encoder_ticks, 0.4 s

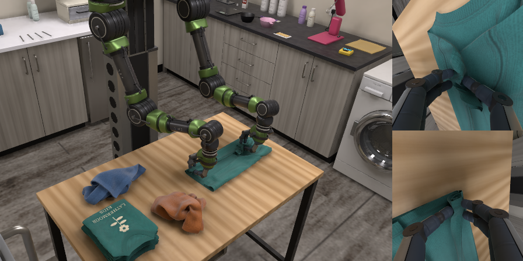R joints -14 18 85 -5 -99 -162, 493 -107 851, -57 1 -82, -81 10 57, 15, tips 0 -17 145, 12 14 146, -12 15 146. L joints -2 20 83 11 -99 169, 516 187 856, -58 1 -82, 77 -31 -55, 16, tips 0 17 144, 12 -15 146, -12 -16 146. Torso joints 637. Base. Camera 1355 -949 1851, -60 58 -56, 67 74 5
1890,2255,3016,1995,919,204,15,0,-17,145,12,14,146,-12,15,146,2030,2278,2988,2177,922,3970,16,0,17,144,12,-15,146,-12,-16,146,637,0,0,2048

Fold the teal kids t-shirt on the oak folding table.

1890,2257,3014,1995,919,204,31,0,-25,146,12,23,147,-12,23,146,2030,2280,2985,2177,923,3970,30,0,24,146,12,-24,147,-12,-24,147,637,0,0,2048
